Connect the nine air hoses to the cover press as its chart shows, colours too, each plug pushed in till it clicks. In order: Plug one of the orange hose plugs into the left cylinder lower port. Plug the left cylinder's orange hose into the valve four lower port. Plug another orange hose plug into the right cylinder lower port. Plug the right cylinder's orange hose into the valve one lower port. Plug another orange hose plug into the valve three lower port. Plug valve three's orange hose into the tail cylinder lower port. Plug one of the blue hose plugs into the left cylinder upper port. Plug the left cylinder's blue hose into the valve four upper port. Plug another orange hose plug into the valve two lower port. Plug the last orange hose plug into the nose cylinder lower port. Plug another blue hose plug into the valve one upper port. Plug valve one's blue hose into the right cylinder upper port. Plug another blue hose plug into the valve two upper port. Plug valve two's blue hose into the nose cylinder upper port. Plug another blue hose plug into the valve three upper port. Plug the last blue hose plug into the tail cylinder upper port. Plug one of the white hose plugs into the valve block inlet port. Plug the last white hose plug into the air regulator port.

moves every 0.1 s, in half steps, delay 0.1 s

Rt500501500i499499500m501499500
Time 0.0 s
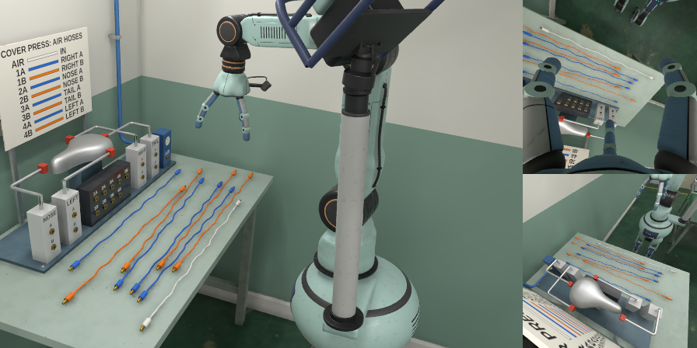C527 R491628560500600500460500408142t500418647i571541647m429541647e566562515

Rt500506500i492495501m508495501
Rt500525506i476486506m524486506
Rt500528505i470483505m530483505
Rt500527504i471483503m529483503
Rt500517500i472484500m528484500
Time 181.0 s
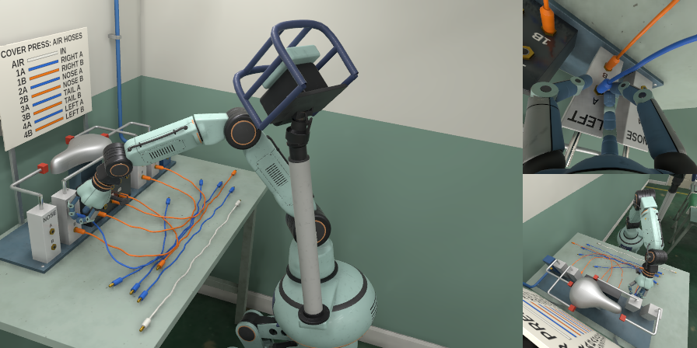C527 R386711560448584513477500403020t500464645i507504647m492504647e500633570

hold
Rt500500501
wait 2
R509500497498498500500t500505500i496498500m504498500
R517500495498494498500
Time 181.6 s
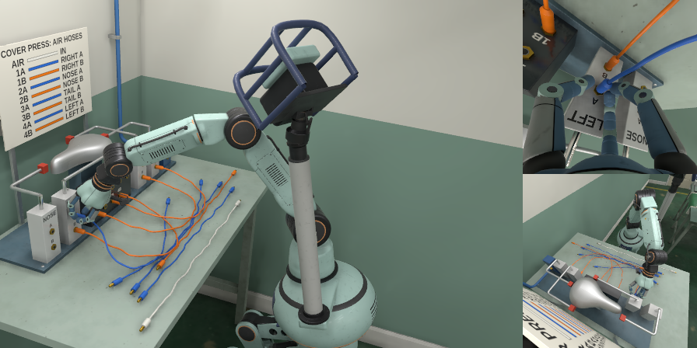C527 R386711559448584513477500403018t500466647i507504647m493504647e500633570

R523500494499492496500t500506500
R523502496499490496500t500505500
R514502498499490496500t500505500
R508500499501490496500t500505500
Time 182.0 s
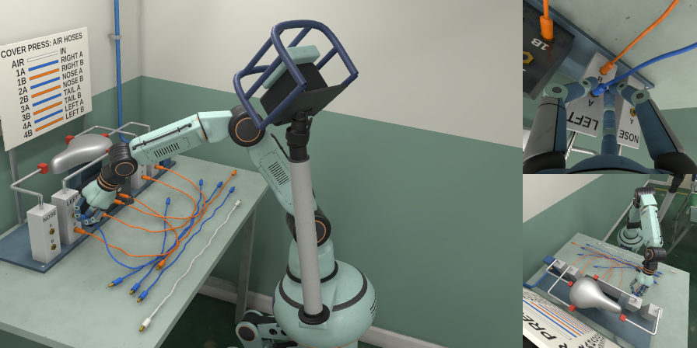C527 R390711558449586509483500402012t500473647i506503648m493503648e503631571

R504500501501494496500t500505500
Rt500505500
Rt500505500
Rt500505500
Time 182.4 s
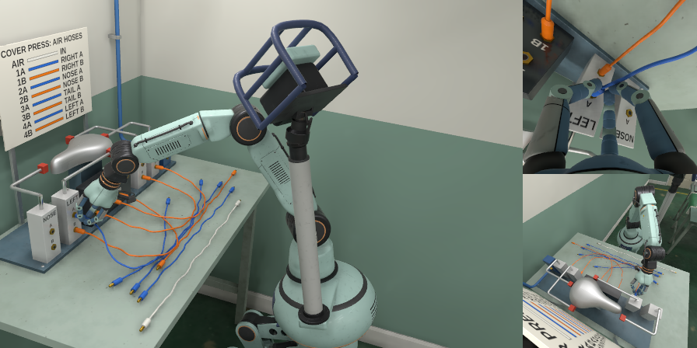C527 R391711558451587507487500401008t500479647i506503648m493503648e504630571

Rt500505500i494497499m507497499
R500500502t500506497i489494494m511495494
R497502504t500507497i488494493m512494493
R493502503t500507497i487493493m512494493
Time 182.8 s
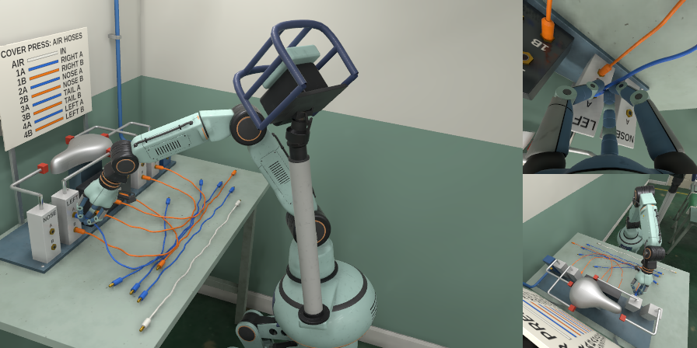C527 R391711558451587507487500401004t500482647i506503649m494502649e504630571

R487502504
R483502507
R478502509
R476500508
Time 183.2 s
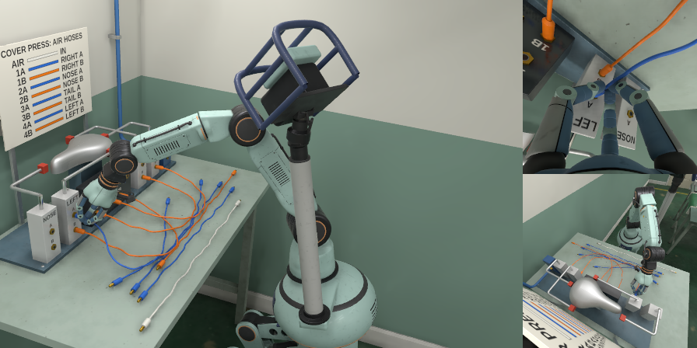C527 R391711559451587507487500401003t500484646i508502649m497503648e502631571

R474500508i485494492
R479502505
R479502505
hold
